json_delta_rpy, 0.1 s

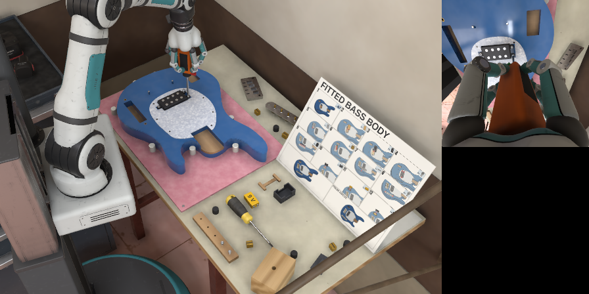R 448 372 184, 2 1 -100, 72 -69 1, 37, tips 0 -30 144, 27 -9 146, 15 20 145, -11 22 145, -24 -6 144. Base. Camera 107 -1004 1354, 21 64 -74, 94 -33 -2

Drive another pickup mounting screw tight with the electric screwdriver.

{"arm": {"position": {"x": 0.4, "y": 0.2, "z": 1.4}, "rotation": {"roll": 0.0, "pitch": 0.1, "yaw": 1.5}, "grip": 0.14, "thumb": {"thumb_x": 1.0, "thumb_y": 0.7, "thumb_z": 0.4}, "index": {"index_x": 0.1, "index_y": 1.3, "index_z": -1.0}, "middle": {"middle_x": -1.4, "middle_y": 0.6, "middle_z": -0.5}, "ring": {"ring_x": -1.1, "ring_y": -1.1, "ring_z": 0.0}, "little": {"little_x": 0.0, "little_y": -1.1, "little_z": 0.0}}}
